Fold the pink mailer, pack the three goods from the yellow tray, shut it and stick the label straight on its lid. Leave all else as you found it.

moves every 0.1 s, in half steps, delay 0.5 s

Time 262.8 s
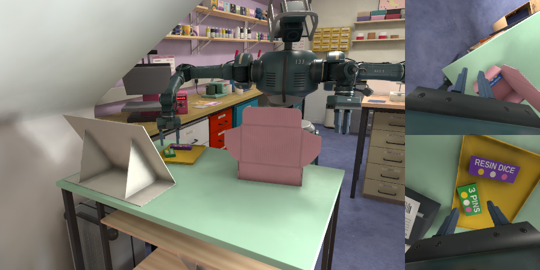C517 R459608580500600500597500523065e475528648 L623573495493598481404488474024e700524522

R500518500500500500496
hold
R500502500500500500496
R500500500
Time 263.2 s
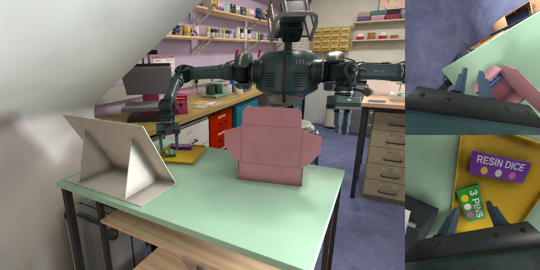C517 R457616579500600500598500520062e474529645 L623573495493598481404488474024e700524522

R500500500500500500496
hold
R500500500500500500496
hold
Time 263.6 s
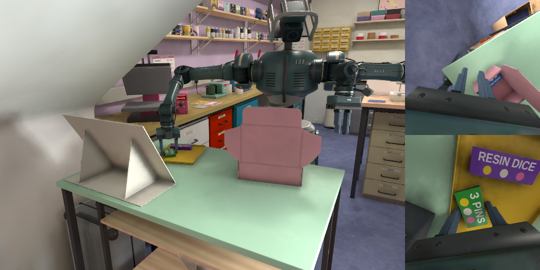C517 R457620579500600500598500520058e474530643 L623573495493598481404488474024e700524522

R500498500500500500496
R500494500
R500484500
R502460501
R509438497500498500500
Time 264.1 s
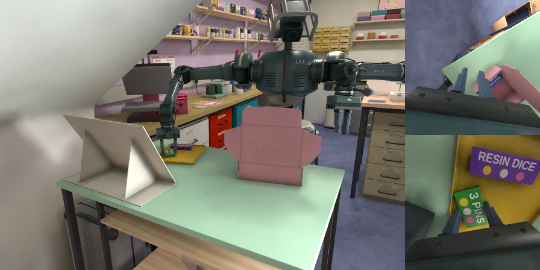C517 R457620579500600500598500520049e474530643 L623573495493598481404488474024e700524522

R536434478500482500500
R565446460500464500500
R582466448500448500500
R589480444500434500500
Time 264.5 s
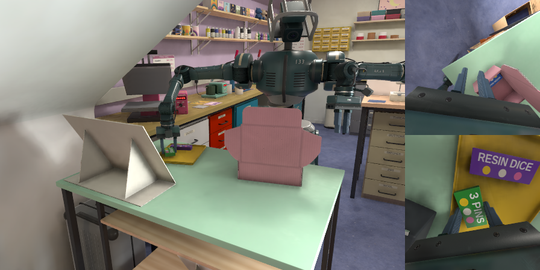C517 R457618579500600500598500520049e474529644 L623573495493598481404488474024e700524522

R592486443500428500500
R593488444500426500500
R592486443500428500500
R592486443500428500500e493480416
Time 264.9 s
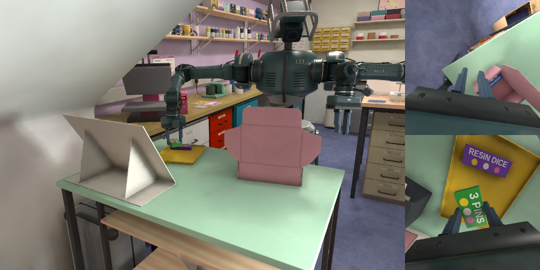C517 R467605573500600500593500538049e475528646 L623573495493598481404488474024e700524522

R592486443500428500500
R590484442499428502500
R592488443500428500500
R590486441500428500500
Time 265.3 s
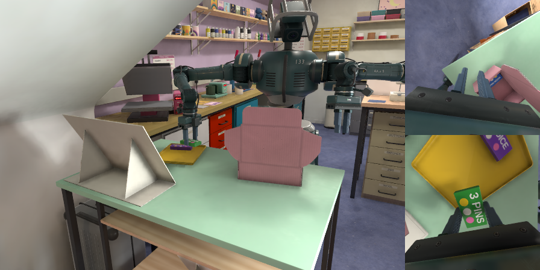C517 R485602563500600500565500576049e473530635 L623573495493598481404488474024e700524522

R592488443500428500500e528492400
R593490444500428500500e535490402
R593494444500428500500e543496405
R593498444500428500500e551500407
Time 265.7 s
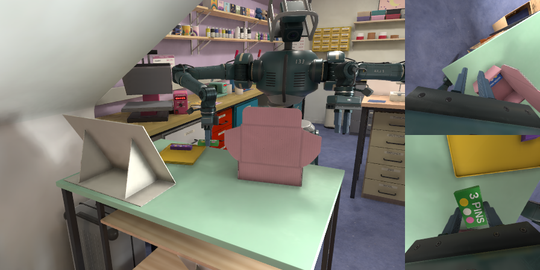C517 R507599548499600500508500600049e473527616 L623573495493598481404488474024e700524522

R593502446500428500500
R595504446500428500500
R595504446498434499500
R592504447498444499500
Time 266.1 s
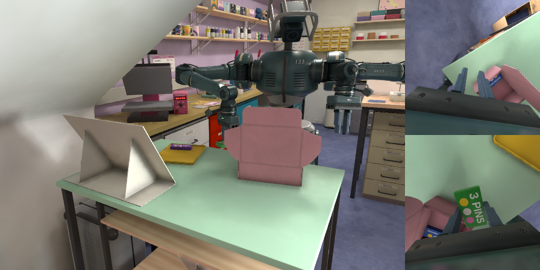C517 R528596536500600500454500589049e479526594 L623573495493598480404488474024e700524522

R574504459500466500500
R553502471
R528500484
R508500496498500499500
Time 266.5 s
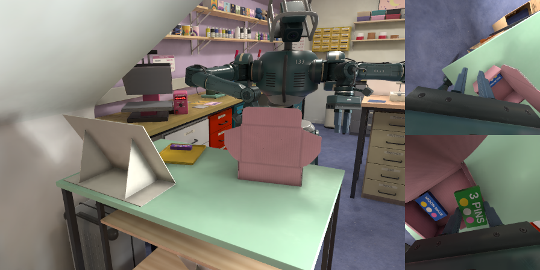C517 R549597524500600501415499552049e492527574 L623573495493598480404488474024e700524522

hold
hold
hold
hold
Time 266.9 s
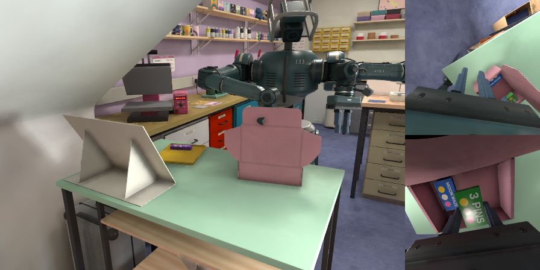C517 R563598516500600501406499533049e505528562 L623573495493598481404488474024e700524522

R499520497
R497542495
R499560497
R499566497
R498568499
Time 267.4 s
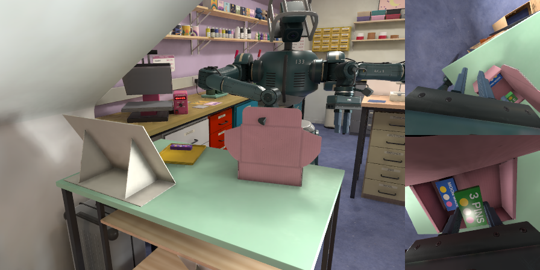C517 R564598516500600500406500533049e506528562 L623573495493598481404488474024e700524522

R500566500
R500550500
R500528500500500500510
R500512500500500500508
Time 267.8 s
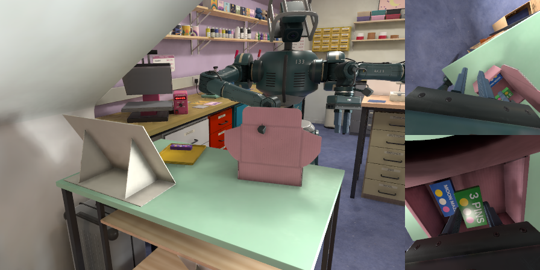C517 R564606515500600500406500533049e507533561 L623573495493598481404488474024e700524522

hold
R500500500
R500494500
R500466500
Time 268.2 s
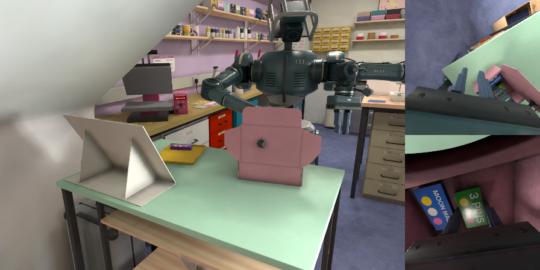C517 R563620515500600500406500533049e509540561 L623573495493598481404488474024e700524522

R500434500
R499410502e485444501
R491402508
R460424525
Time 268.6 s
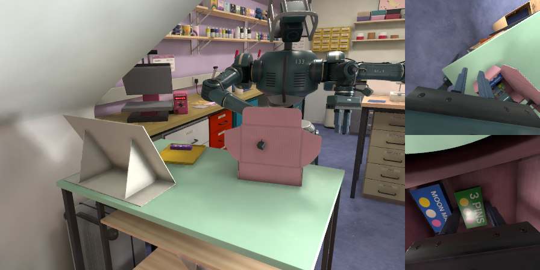C517 R563621515500600500406500533057e509541561 L623573495493598481404488474024e700524522

R430454543500502500500
R412480552500512500500
R407494556503524499496
R404498558503534499500
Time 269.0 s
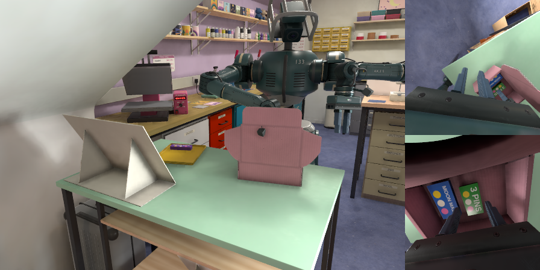C517 R563605515500600500406500533057e507533561 L623573495493598481404488474024e700524522

R406500558500538500496
R411504562500538500500
R417508570500538500500
R423512576502538501500
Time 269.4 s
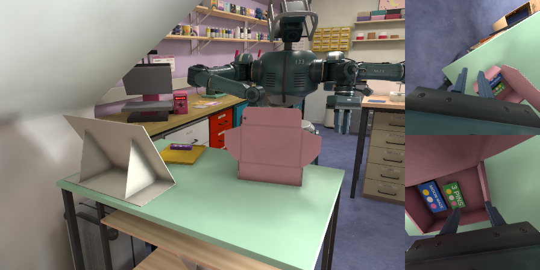C517 R548596525500600499408500539057e494526571 L623573495493598481404488474024e700524522

R426516579502538501500e467498603
R428518582500538500500
R428516582500538500500
R430516583502538501500
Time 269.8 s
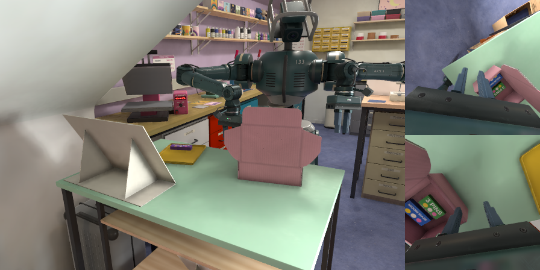C517 R530596536500600499420501560050e480526591 L623573495493598481404488474024e700524522

R430516581500538500500
R428518580500538500500
R428518582502538501500
R428516582502538501500
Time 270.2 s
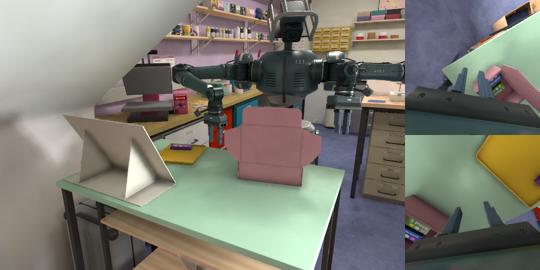C517 R511600556500600499444501583050e473527615 L623573495493598481404488474024e700524522

R428516580500538500500
R428516580500538500500
R431516579500538500500e538500573
R442512563500540500500e531504554 Le501504498
